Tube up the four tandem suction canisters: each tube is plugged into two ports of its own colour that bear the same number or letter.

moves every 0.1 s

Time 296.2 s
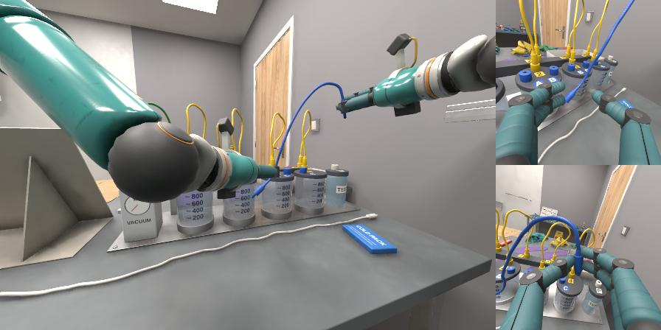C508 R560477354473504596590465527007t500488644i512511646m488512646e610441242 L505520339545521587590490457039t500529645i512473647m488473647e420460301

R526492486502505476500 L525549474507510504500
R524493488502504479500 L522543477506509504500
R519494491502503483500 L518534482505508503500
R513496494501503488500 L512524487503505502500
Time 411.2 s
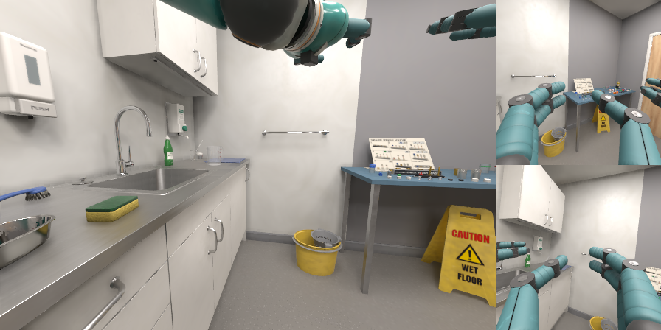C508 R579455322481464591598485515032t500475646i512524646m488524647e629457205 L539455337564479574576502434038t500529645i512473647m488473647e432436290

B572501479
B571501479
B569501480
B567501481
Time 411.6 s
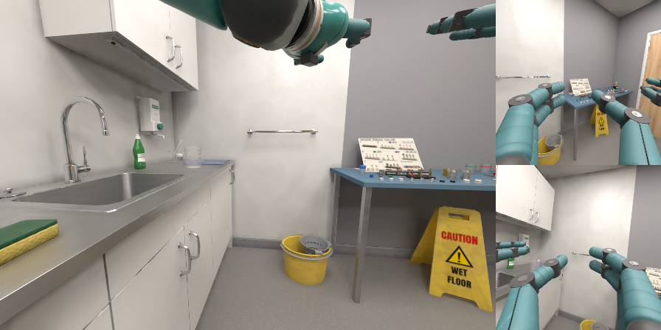C508 R579455322481464591598485515032t500475646i512524646m488524647e629457205 L539455337564480574576502434038t500529645i512473647m488473647e432436291

B566501481
B564501481
B561501482
B559501483
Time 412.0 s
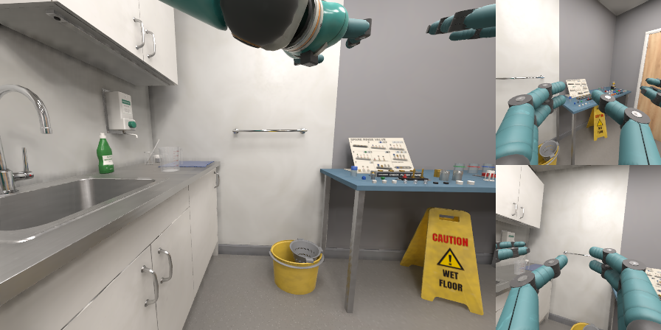C508 R579455322481464591598485515032t500475646i512524646m488524647e629457205 L539455337564480574576501434038t500529645i512473647m488473647e433436291

B556501484
B553501485
B550501485
B547501486
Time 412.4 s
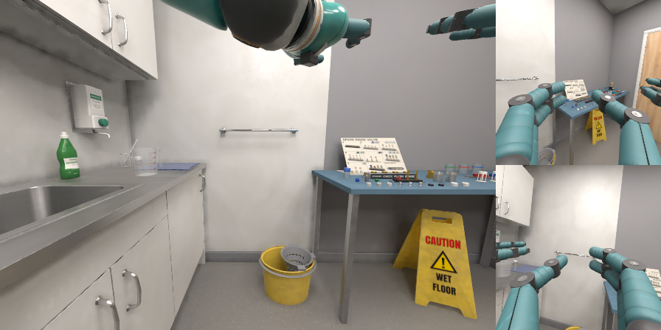C508 R579455322481464591598485515032t500475646i512524646m488524647e629457206 L539455337564480574576501434038t500529645i512473647m488473647e433436292

B544501487
B541501489
B537501490
B533501490
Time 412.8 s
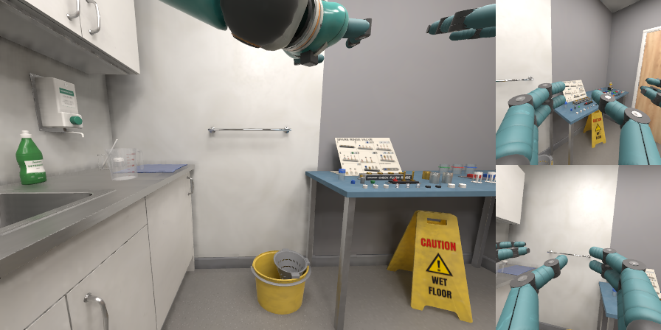C508 R579455322481464591598485515032t500475646i512524646m488524647e629457206 L539455337564480574576501434038t500529645i512473647m488473647e433436292

B528501491
B524500493
B521500494
B517501495
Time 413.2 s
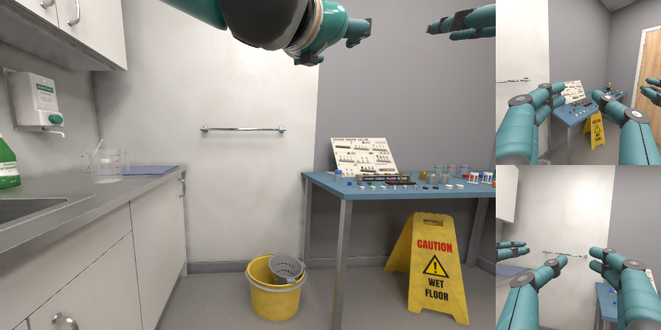C508 R579455322481464591598485515032t500475646i512524646m488524647e629457207 L539455337564480574575502434038t500529645i512473647m488473647e433436293

B513501496
B508500498
B504500499
B503500498
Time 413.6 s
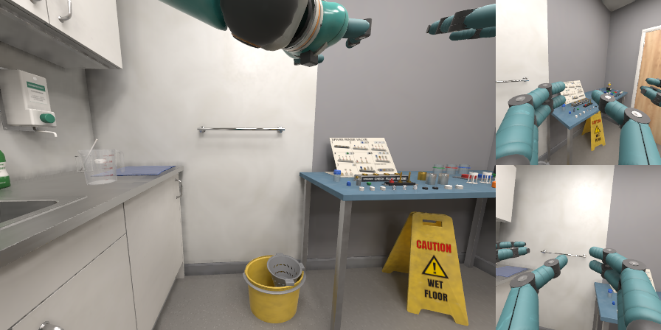C508 R579455322481464591598485515032t500475646i512524646m488524647e630457208 L539455337564480574575502434038t500529645i512473647m488473647e434436294

B506500495
B512500489
B519500483
B525500478
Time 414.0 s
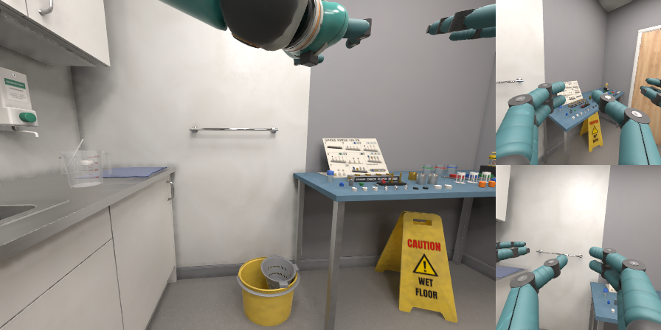C508 R579455322481464591598485515032t500475646i512524646m488524647e629457208 L539455337564479574576502434038t500529645i512473647m488473647e433436293

B531499474
B536499468
B541499463
B546499459
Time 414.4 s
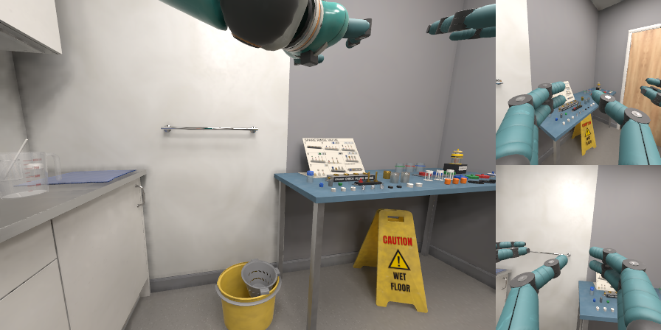C508 R579455322481464591598485515032t500475646i512524646m488524647e629457208 L539455337564479574576502434038t500529645i512473647m488473647e432436292

B551499456
B556498451
B559497448
B562497445
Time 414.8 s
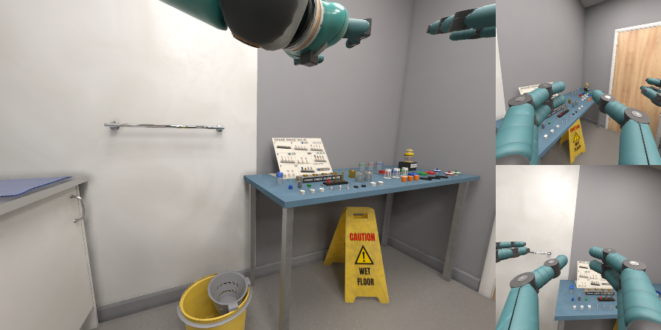C508 R579455322481464591598485515032t500475646i512524646m488524647e629457207 L539455337564480574576501435038t500529645i512473647m488473647e431436290

B565497442
B568497439
B569497438
B571497437
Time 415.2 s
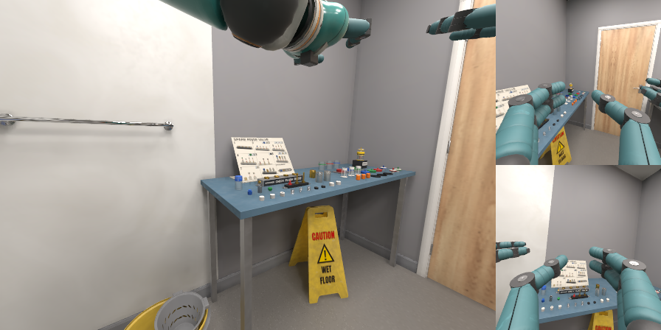C508 R579455322481464591598485515032t500475646i512524646m488524647e629457207 L539455337564480574576501435038t500529645i512473647m488473647e431436289

B572496436
B573496436
B572496437
B572497437
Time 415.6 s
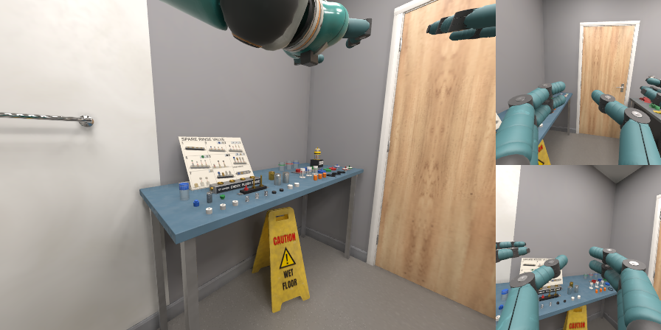C508 R579455322481464591598485515032t500475646i512524646m488524647e629457207 L539455337564480574576501434038t500529645i512473647m488473647e431436289

B570497437
B569497439
B567497441
B564497443
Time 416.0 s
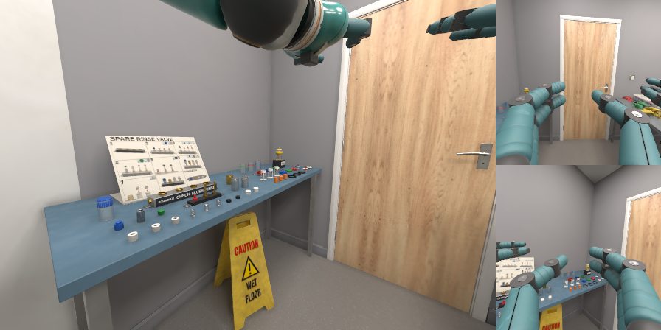C508 R579455322481464591598485515032t500475646i512524646m488524647e629457207 L539455337564480574576501434038t500529645i512473647m488473647e431436290

B560497446
B557497450
B553498453
B549499457
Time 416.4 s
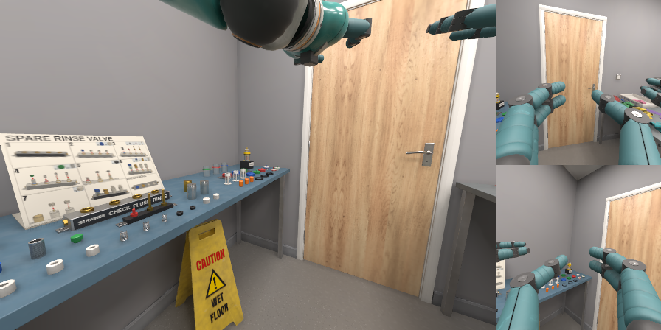C508 R579455322481464591598485515032t500475646i512524646m488524647e629457207 L539455337564480574576502434038t500529645i512473647m488473647e432436291

B544499461
B539499466
B533499470
B528500475
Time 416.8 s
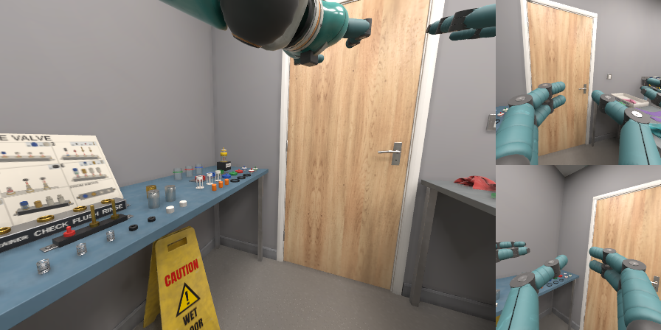C508 R579455322481464591598485515032t500475646i512524646m488524647e629457207 L539455337564480574576501435038t500529645i512473647m488473647e433436292

B522500480
B516500486
B509500492
B504500497
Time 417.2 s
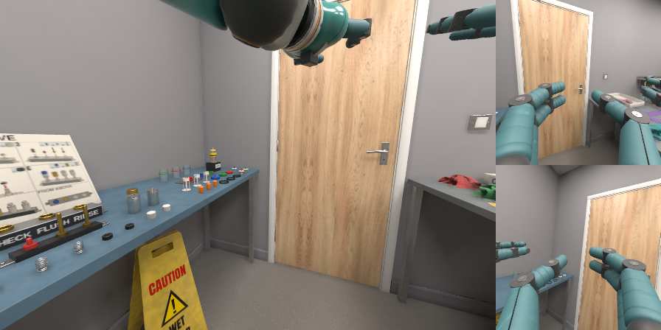C508 R579455322481464591598485515032t500475646i512524646m488524647e630457207 L539455337564480574576501434038t500529645i512473647m488473647e434436294

hold
hold
hold
hold
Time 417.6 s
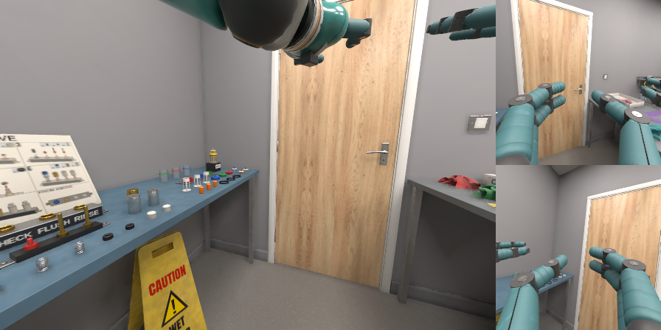C508 R579455322481464591598485515032t500475646i512524646m488524647e630457208 L539455337564479574575502434038t500529645i512473647m488473647e434436295

hold
B503500499
B507500496
B513500493
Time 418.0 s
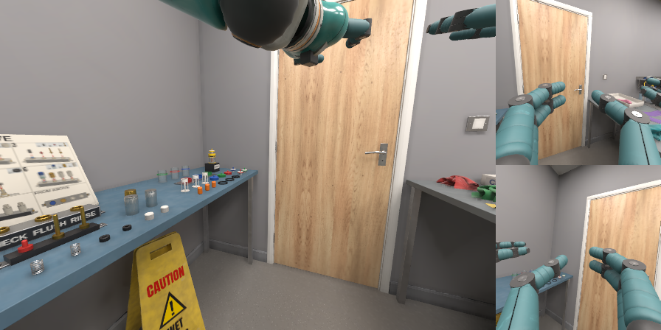C508 R579455322481464591598485515032t500475646i512524646m488524647e630457208 L539455337564479574576502434038t500529645i512473647m488473647e434436294

B519500490
B525500487
B530500484
B534500482
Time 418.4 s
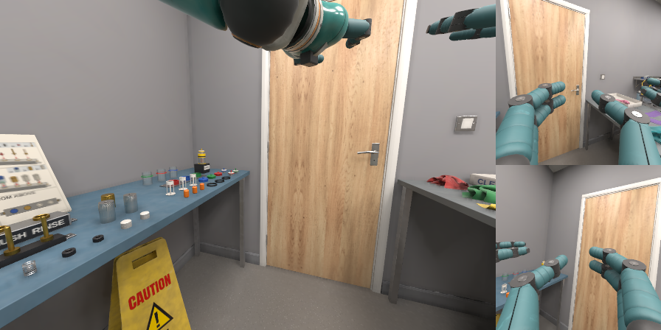C508 R579455322481464591598485515032t500475646i512524646m488524647e629457207 L539455337564479574576502434038t500529645i512473647m488473647e433436293

B538500480
B543500477
B548500474
B552499472
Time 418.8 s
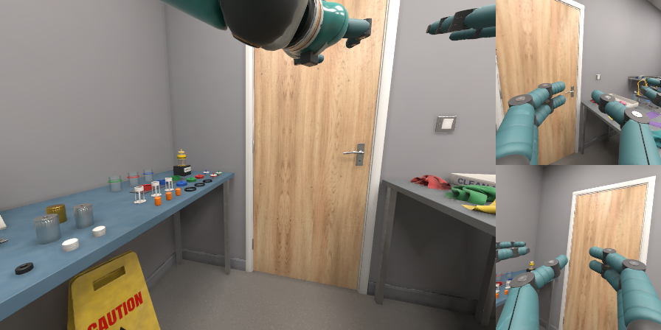C508 R579455322481464591598485515032t500475646i512524646m488524647e629457207 L539455337564479574576502434038t500529645i512473647m488473647e432436291

B556499471
B559499469
B562499467
B565499465
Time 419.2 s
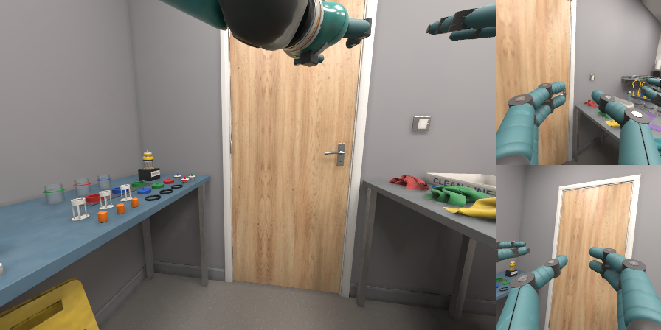C508 R579455322481464591598485515032t500475646i512524646m488524647e629457206 L539455337564479574576502435038t500529645i512473647m488473647e432436291

B567499464
B570499463
B571498463
B572498462
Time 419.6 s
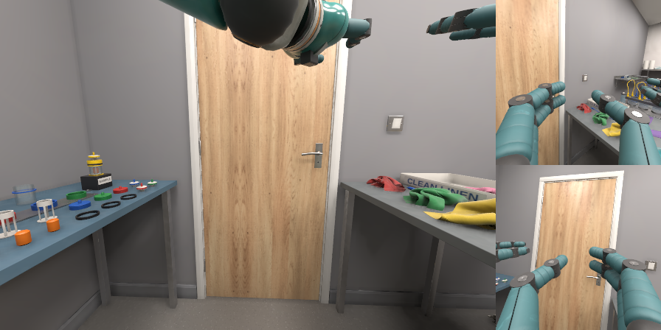C508 R579455322481464591598485515032t500475646i512524646m488524647e629457206 L539455337564480574576501435038t500529645i512473647m488473647e432436290

B572498461
B573499461
B573499461
B573498461
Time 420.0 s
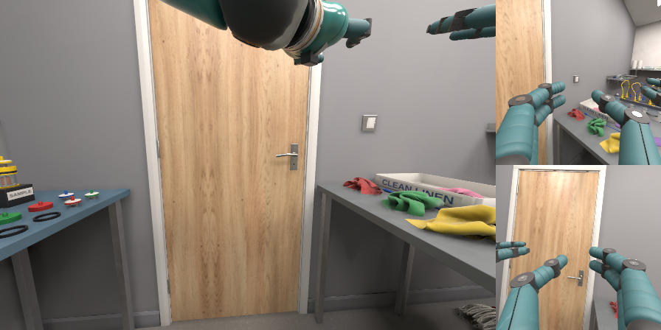C508 R579455322481464591598485515032t500475646i512524646m488524647e629457206 L539455337564479574576501434038t500529645i512473647m488473647e432436290

B572498462
B571499462
B569499463
B567499464
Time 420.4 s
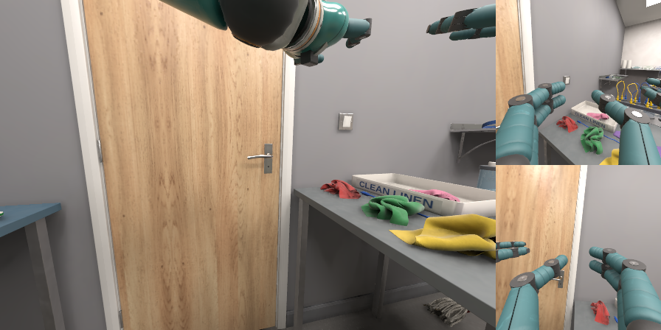C508 R579455322481464591598485515032t500475646i512524646m488524647e629457206 L539455337564480574576501434038t500529645i512473647m488473647e432436290

B565499466
B562499467
B559499469
B555499471
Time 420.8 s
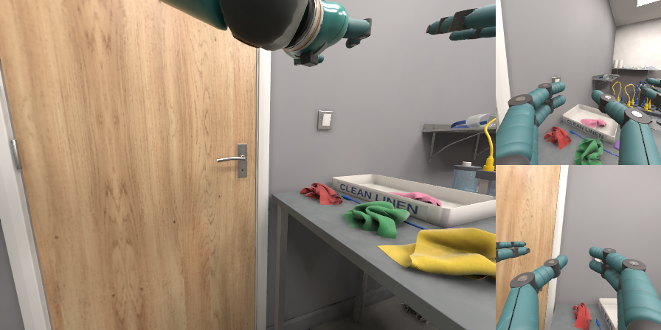C508 R579455322481464591598485515032t500475646i512524646m488524647e629457206 L539455337564480574576501434038t500529645i512473647m488473647e432436291

B551499473
B548500474
B544500477
B539500480
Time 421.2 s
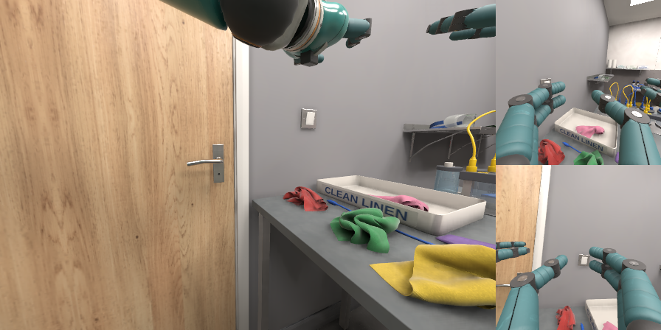C508 R579455322481464591598485515032t500475646i512524646m488524647e629457206 L539455337564480574576501434038t500529645i512473647m488473647e433436292

B533500482
B528500484
B524500487
B519500490
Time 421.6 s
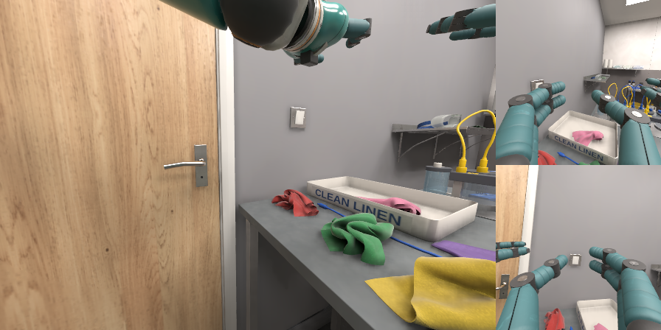C508 R579455322481464591598485515032t500475646i512524646m488524647e629457207 L539455337564480574576502434038t500529645i512473647m488473647e433436293

B513500493
B507500496
hold
hold
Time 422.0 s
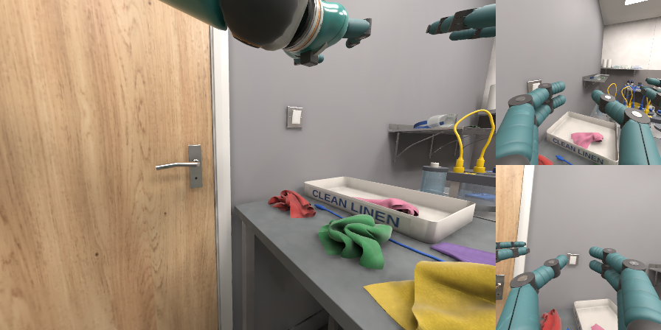C508 R579455322481464591598485515032t500475646i512524646m488524647e630457208 L539455337564479574575502434038t500529645i512473647m488473647e434436295

hold
hold
hold
hold
hold
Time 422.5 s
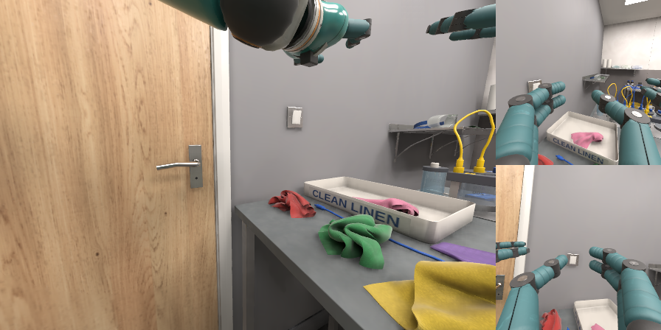C508 R579455322481464591598485515032t500475646i512524646m488524647e630457208 L539455337564480574576502434038t500529645i512473647m488473647e434436295

R500503501498500500500
R501507502495499501500
R503513504491498503500
R504519506487498504500
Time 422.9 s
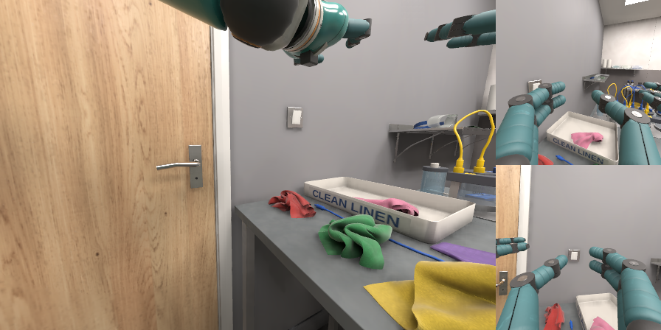C508 R580458323480471594598489517032t500475646i512524646m488524647e630456207 L539455337564480574576502434038t500529645i512473647m488473647e434436295

R504525507483497505500
R505530509480496506500
R506533511479496508500
R506534511479495510500
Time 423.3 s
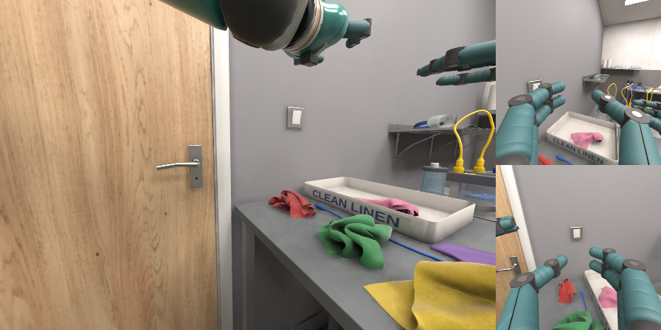C508 R582471328477496597597504524032t500475646i512524646m488524647e630456207 L539455337564479574576502434038t500529645i512473647m488473647e434436295

R506534511479495511500
R507535511478496512500
R507535510479495513500
R508536509480495513500
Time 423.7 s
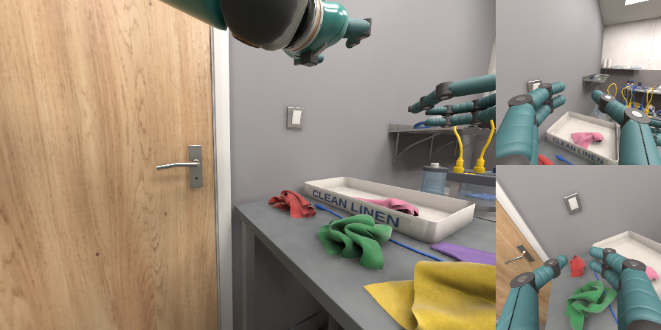C508 R584487332467521592592530526032t500475646i512524646m488524647e629456211 L539455337564479574576502434038t500529645i512473647m488473647e434436295

R512539503481494508500
R515538497483491503500
R518536491484489498500
R518533487485489493500
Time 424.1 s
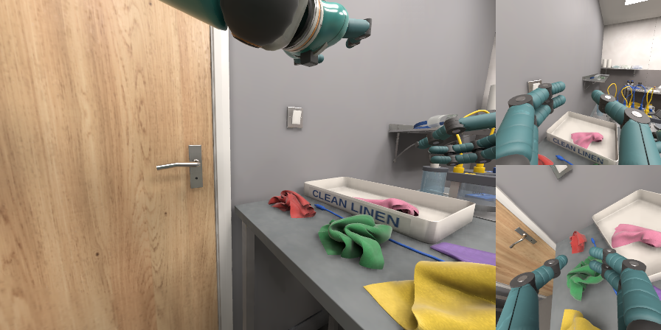C508 R590504331455542579586543527032t500475646i512524646m488524647e629458214 L539455337564480574576502434038t500529645i512473647m488473647e434436295

R518529485486489490500
R517527485486488489500
R516525485486489489500
R515523485485490489500
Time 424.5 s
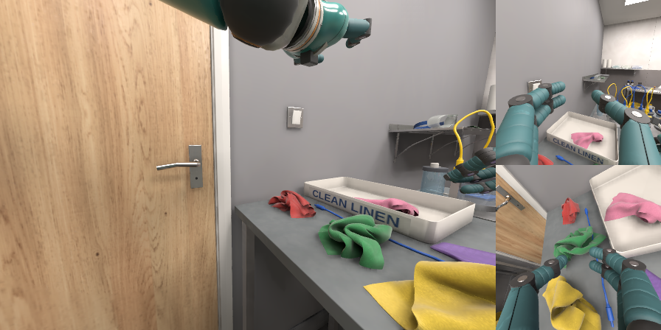C508 R598517324451564560587535534032t500475646i512524646m488524647e627457218 L539455337564479574576502434038t500529645i512473647m488473647e434436295

R514519486485490489500
R513518487484491489500
R511517488484492488500
R510515488484492488500
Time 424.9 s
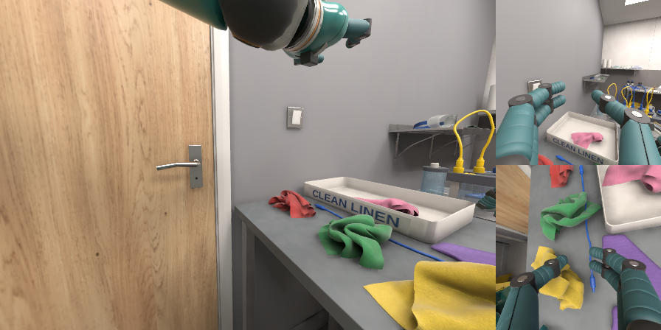C508 R603526318457583536588529538032t500475646i512524646m488524647e624455225 L539455337564480574576502434038t500529645i512473647m488473647e434436295

R510514488484492489500e487494523
R509513488484493489500
R508512489484494489500
R507514490484495489500
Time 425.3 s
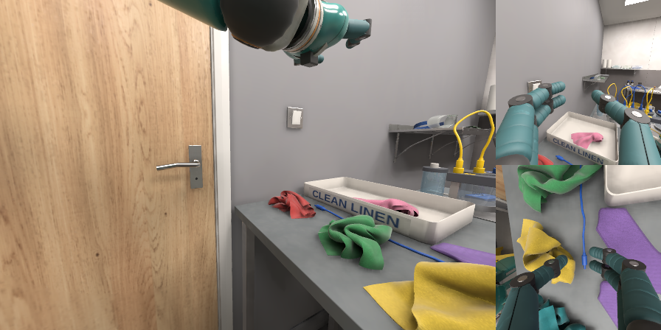C508 R608532312469595510588524541032t500475646i512524646m488524647e619454235 L539455337564480574576502434038t500529645i512473647m488473647e434437295

R506514491486496490500
R505514492488497491500
R502515494492498495500
R499515497497499498500
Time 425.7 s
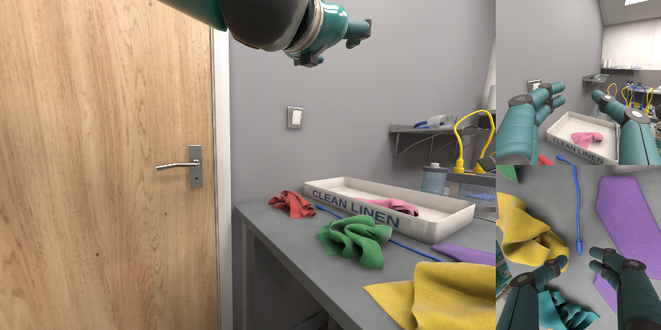C508 R610539308481598492589521541032t500475646i512524646m488524647e614456243 L539455337564480574576502434038t500529645i512473647m488473647e434437294

R498511499
R498507499
hold
hold
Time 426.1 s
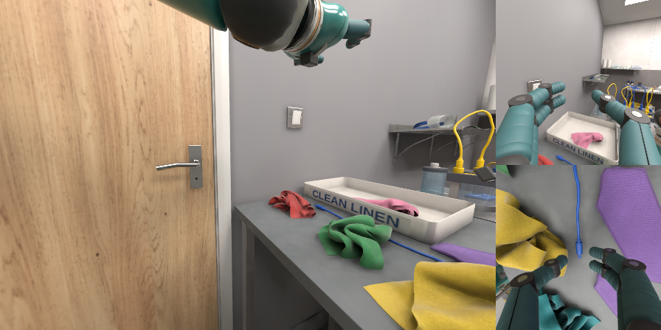C508 R609542308481598491589521541032t500475646i512524646m488524647e614457244 L539455337564479574575502434038t500529645i512473647m488473647e434437294

hold
R500506500t500505500i500495500m500495500
R499512500
R497520500t500501500i500499500m500499500
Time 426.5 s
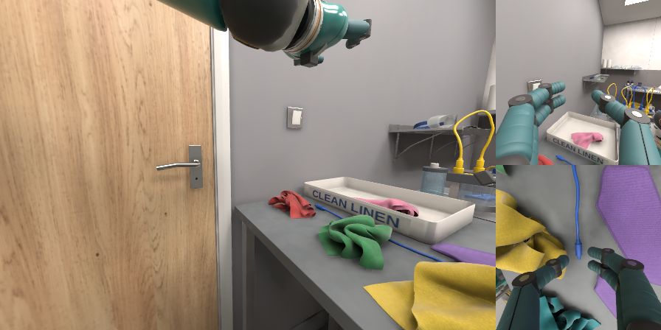C508 R609545308481598491589521541025t500479646i512521646m488521647e614458244 L539455337564480574576502434038t500529645i512473647m488473647e434437295

R496524499t500507498i500495499m500494498
R496522499t500501500i500499500m500499500
R497517499i500499500m500499500e498506505
R498513499
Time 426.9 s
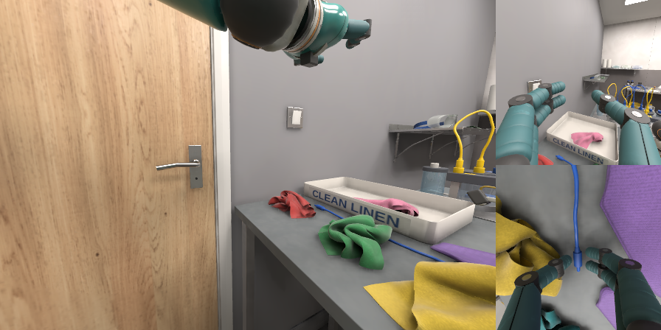C508 R607554307481598491589521541020t500481645i512519646m488518646e613462246 L539455337564480574575502434038t500529645i512473647m488473647e434436295

R498510499
R499506499
Ri500501501
Rt500504500i500497501m500497501
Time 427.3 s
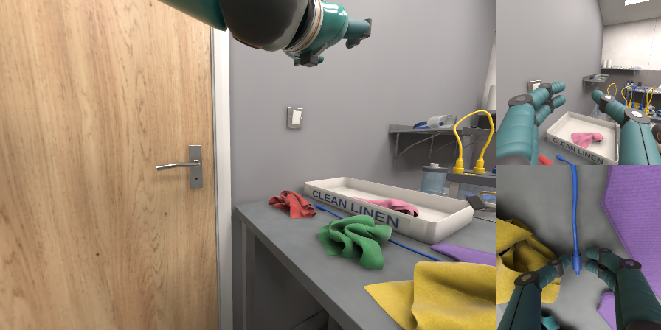C508 R607555308482598492589520541020t500480645i512517645m488517646e613463246 L539455337564479574576502434038t500529645i512473647m488473647e434437295

hold
Rt500504500i500498501
Rt500507498i500498500m500497500
Rt500514494i500493497m500492497
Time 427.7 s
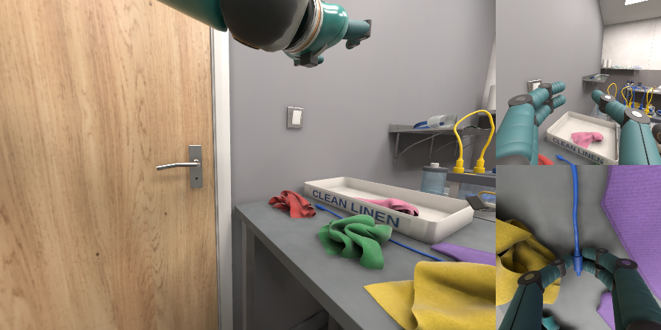C508 R607556308482598492589520541011t500485645i512513645m488513645e613463246 L539455337564480574576501434038t500529645i512473647m488473647e434437295

Rt500515493i500491496m500491496
R499503499500500499500t500510496i500493498m500493498
R501502500501500497500t500510496
R503501501503500494500t500511495m500492498
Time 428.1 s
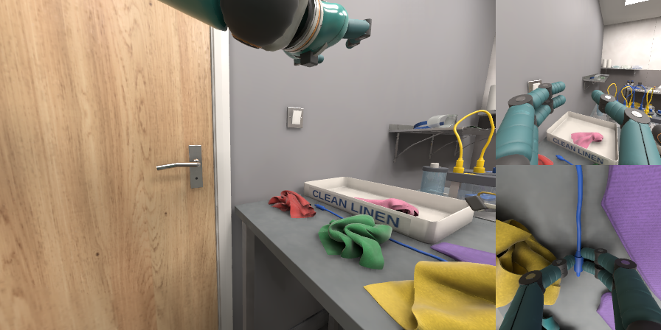C508 R607556308484598493589518541007t500487644i512511645m488512645e613462246 L539455337564479574576502434038t500529645i512473647m488473647e434436295

R506501502505500489500
R507500502505500488500t500510496i500495498m500493498
R505500501504500491500t500508497i500496499m500494498
R503500501503500495500t500507498i500497499m500495499
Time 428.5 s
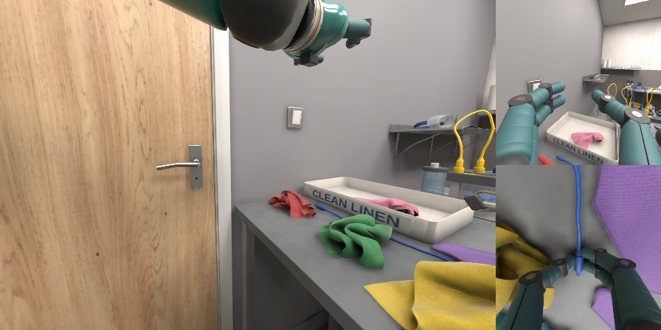C508 R609556308498600499591502542008t500487644i512512645m488513646e612457246 L539455337564479574576502434038t500529645i512473647m488473647e434436295

Rt500501499i500501500m500499499
Rt500495501i500505501m500504501
Rt500493501i500506501m500505501
Rt500493501m500505501
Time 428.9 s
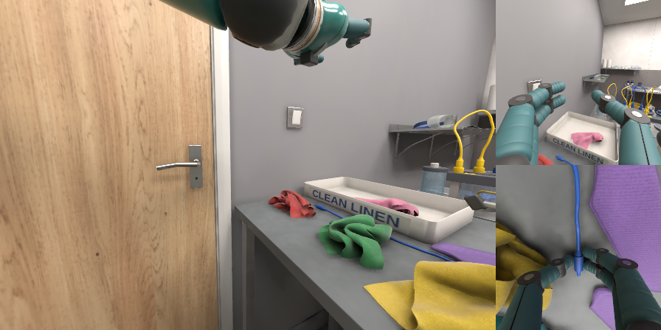C508 R610556308500600501591500542015t500484645i512515646m488516646e612457245 L539455337564479574576502434038t500529645i512473647m488473647e434436295

Rt500496500
R500502500t500499500m500501500
R500506500
R500508500t500504500i500495500m500495500
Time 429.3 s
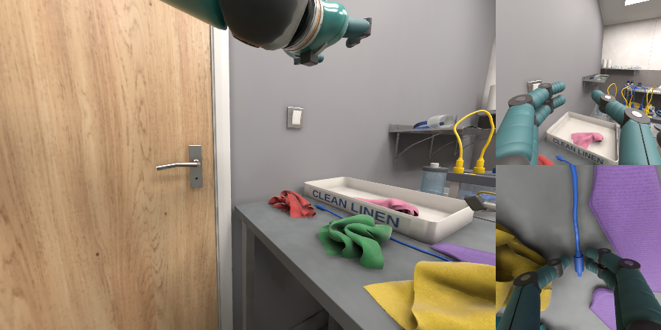C508 R610556309500600501591500542021t500480645i512518646m488518646e612457246 L539455337564479574576502434038t500529645i512473647m488473647e434436295

R500508499499500500500i500496500
Rt500504500i500496500
R500508499t500504500i500496500m500495500
Ri500496500
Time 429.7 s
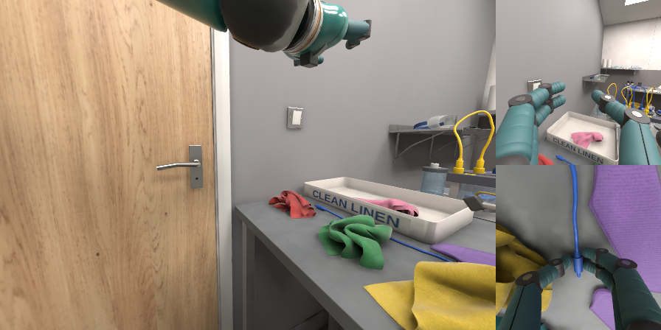C508 R610556309500600500591500542014t500483645i512513646m488514646e612457246 L539455337564480574576501434038t500529645i512473647m488473647e434437295

Rt500504500i500496500m500496500
Rt500499500i500496500m500501500
Ri500496500
Rt500500501i500501500m500500501
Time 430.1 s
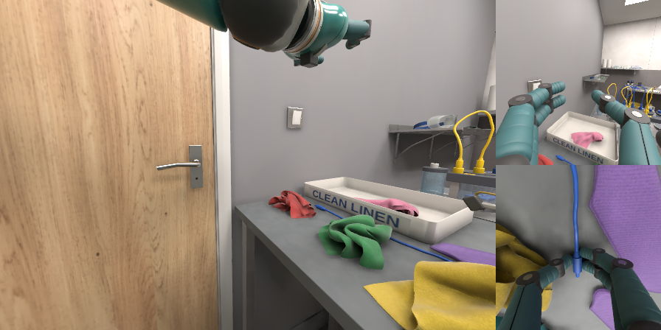C508 R610556309500600500591500542011t500483645i512509646m488512646e612457246 L539455337564480574576501434038t500529645i512473647m488473647e434437295

Rt500511497i500494498m500492498
Rt500522491i500487494m500484494
Rt500528485i500480490m500479490
Rt500527485i500480490m500479490
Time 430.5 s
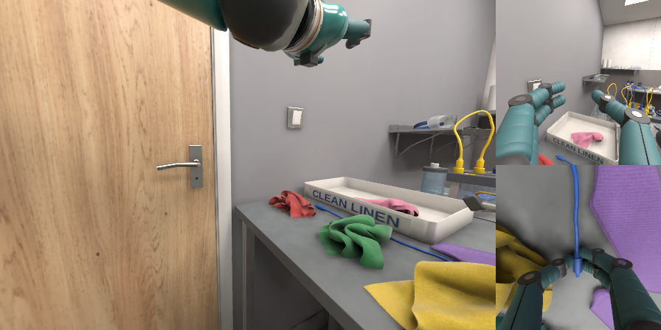C508 R610556309500600500591500542007t500486644i512509646m488511646e612457246 L539455337564479574576501434038t500529645i512473647m488473647e434437295

hold
hold
R501503499 L502503500
R501499499 L504505499499501501500
R501490499 L506509497499503502500
